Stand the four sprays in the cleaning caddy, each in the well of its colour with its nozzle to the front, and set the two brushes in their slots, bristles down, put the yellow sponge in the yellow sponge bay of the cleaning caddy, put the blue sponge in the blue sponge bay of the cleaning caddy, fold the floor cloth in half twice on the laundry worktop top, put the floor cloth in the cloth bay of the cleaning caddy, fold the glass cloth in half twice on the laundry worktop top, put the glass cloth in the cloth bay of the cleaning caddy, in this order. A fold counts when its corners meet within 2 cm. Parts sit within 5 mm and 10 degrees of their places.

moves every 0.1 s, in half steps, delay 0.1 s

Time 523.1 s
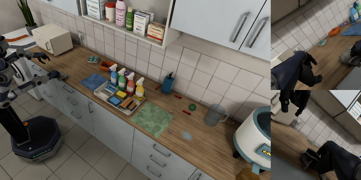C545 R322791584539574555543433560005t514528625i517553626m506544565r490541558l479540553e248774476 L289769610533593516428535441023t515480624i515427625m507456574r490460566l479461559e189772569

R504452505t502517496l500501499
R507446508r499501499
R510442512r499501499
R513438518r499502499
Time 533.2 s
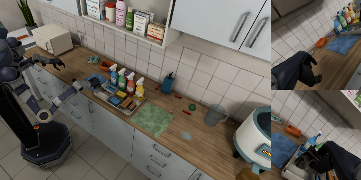C545 R433757518526589537552455572005t515529625i517552626m506545563r490543556l478542551e359746422 L334769586534593512421535450023t515480624i515427625m507456574r490460566l479461559e229772557

hold
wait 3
R497500501
hold
hold
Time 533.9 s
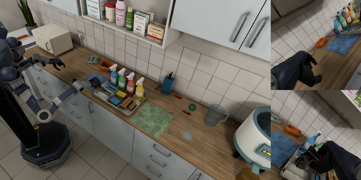C545 R433758518527589537552455572005t515529625i517552626m506545563r490543556l478542551e359746422 L334769586534593511421535450023t515480624i515427625m507456574r490460566l479461559e229772557

hold
R506504514
R520510531
R533516549
R541520560501502498500
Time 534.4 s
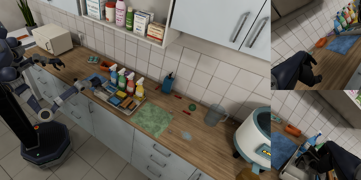C545 R435759521526589537552455572005t515529625i517552626m506545563r490543556l478542551e361746425 L334769586534593512421535450023t515480624i515427625m507456574r490460566l479461559e229772557

R543524561
R541524560502500496500e531488557
R538524556503500495500e527490557
R536528553505500496500e519496559
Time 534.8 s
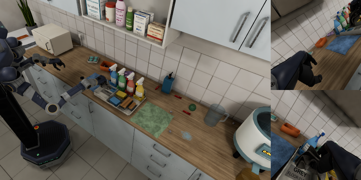C545 R445765534527589538552454572005t515529625i517552626m506545563r490543556l478542551e369744437 L334769586534593512421535450023t515480624i515427625m507456574r490460566l479461559e229772557

R535530550505500496500
R531532544
R515538524501502498500
R498540499500502500500
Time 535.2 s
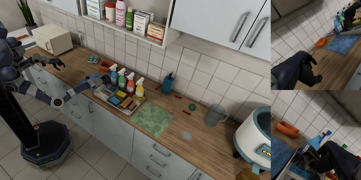C545 R453772545529587540551451571005t515529625i517552626m506545563r490543556l478542551e372743450 L334769586534593512421535450023t515480624i515427625m507456574r490460566l479461559e229772557

R488538480496500503500
R483532473495500502500
R478528473494500503500
R478522473494500503500
